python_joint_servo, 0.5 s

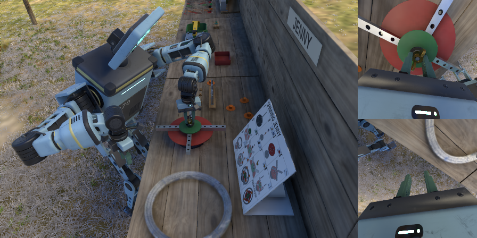R joints 138 69 -95 122 -75 99 -22, 402 -327 1047, 0 -1 -100, 97 -25 0, 34. L joints 137 25 -107 109 106 -76 35, 439 74 978, 0 0 -100, -71 -71 0, 25. Torso joints 412. Base. Camera 1047 -766 1811, -49 61 -62, 82 57 -8
right.servo_j([2.415, 1.205, -1.659, 2.127, -1.311, 1.733, -0.379])
right.gripper.move(0.034)
left.servo_j([2.391, 0.435, -1.868, 1.911, 1.845, -1.334, 0.611])
left.gripper.move(0.025)
torso.move(0.412)
base.move(0.000, 0.000, 0.000)

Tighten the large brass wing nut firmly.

left.servo_j([2.382, 0.437, -1.858, 1.910, 1.839, -1.343, 0.530])
left.gripper.move(0.040)
